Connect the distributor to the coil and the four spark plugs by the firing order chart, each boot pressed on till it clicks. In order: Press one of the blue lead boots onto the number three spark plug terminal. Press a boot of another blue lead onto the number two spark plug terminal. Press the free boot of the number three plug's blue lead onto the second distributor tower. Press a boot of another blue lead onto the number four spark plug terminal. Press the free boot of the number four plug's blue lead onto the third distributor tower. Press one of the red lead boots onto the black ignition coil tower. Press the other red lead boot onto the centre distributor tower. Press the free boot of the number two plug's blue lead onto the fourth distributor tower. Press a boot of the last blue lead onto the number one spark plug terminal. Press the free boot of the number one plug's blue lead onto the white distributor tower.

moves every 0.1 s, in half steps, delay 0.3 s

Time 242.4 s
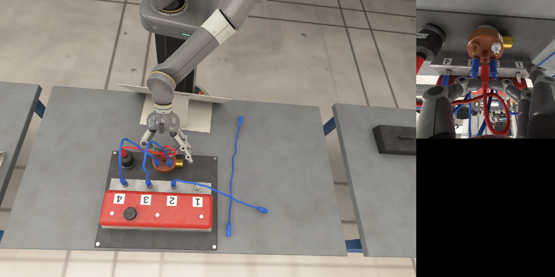C564 R482724339501581441600498500011t500480657i530594677m500515660r470599675e544607425

R500514504
R500518502
R498518500
R498516502
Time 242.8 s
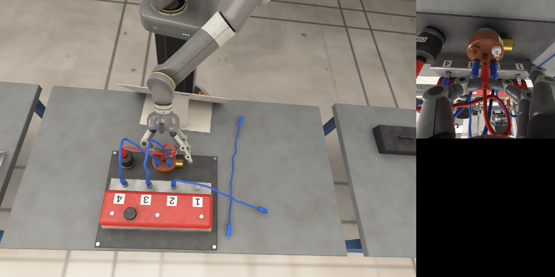C564 R482725340501581441600498500011t500480656i530594677m500515660r470599675e545608424

R498520502
R500522500
R500520500
R500516502
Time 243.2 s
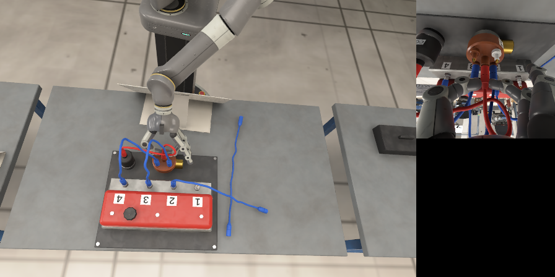C564 R482727339502580441600498500011t500480656i530594677m500515660r470599675e545610423

hold
hold
R498506502e504508500
R498496502
R498496502
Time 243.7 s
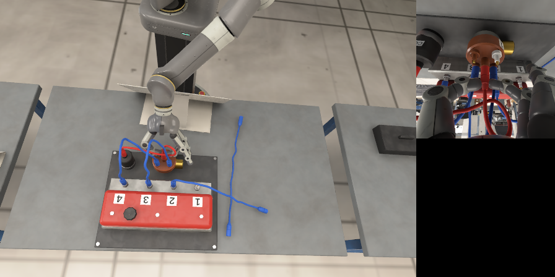C564 R482728339501581441600498499011t500480656i530594677m500515659r470599675e545611423

R498496502
hold
hold
Rt500509495m500483491
